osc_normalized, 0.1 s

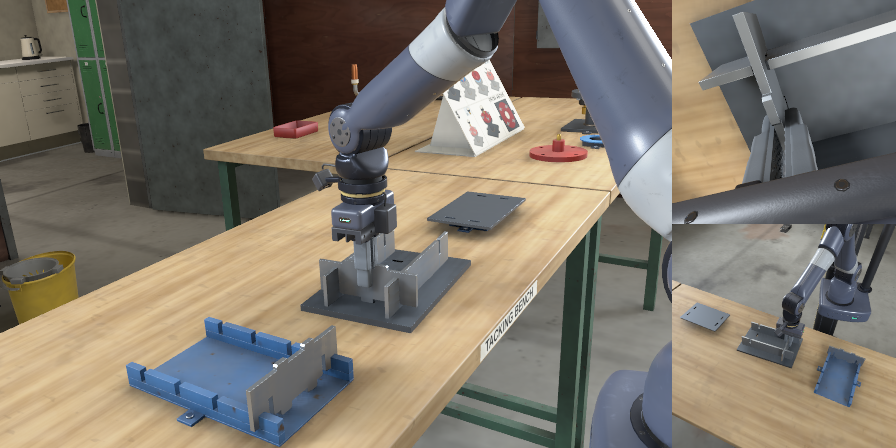R 484 -244 51, 0 0 -100, -19 -98 0, 6. Base. Camera 224 605 440, 32 -89 -32, -95 -32 -6

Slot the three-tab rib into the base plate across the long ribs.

[-0.003, -0.005, -0.006, 0.000, 0.000, 0.000, 1.00, 0.000, 0.000, 0.000]
